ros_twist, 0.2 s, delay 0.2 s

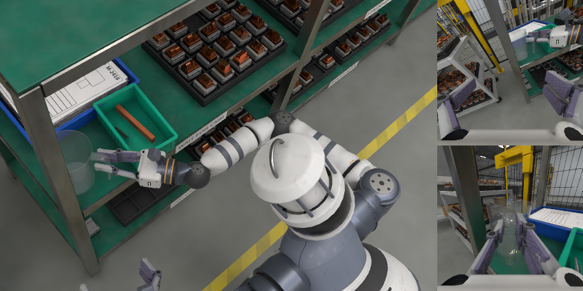R 612 229 661, 75 66 -2, 66 -75 -3, 20. L 353 386 727, 91 -10 -40, -24 -92 -31, 120. Camera 95 493 1737, 30 -41 -86, -67 -73 12

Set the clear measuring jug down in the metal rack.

right_twist: {linear: {x: 0.000, y: 0.000, z: 0.000}, angular: {x: 0.00, y: 0.00, z: 0.00}}
right_gripper: {position: 0.055}
left_twist: {linear: {x: 0.000, y: 0.000, z: 0.000}, angular: {x: 0.00, y: 0.00, z: 0.00}}
left_gripper: {position: 0.120}
